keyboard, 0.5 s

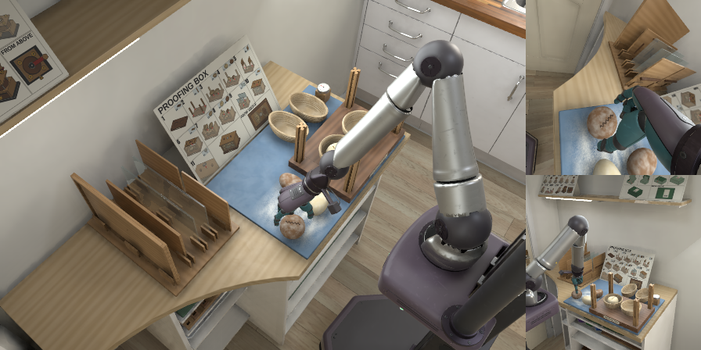R 75 1200 680, 5 100 1, -98 5 -21, 57, tips 15 -2 124, 15 95 125, 6 44 75, -10 40 66, -21 39 60. Base. Camera 1283, -1 82 57, 100 1 0

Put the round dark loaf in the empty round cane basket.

> f13 e4 x1
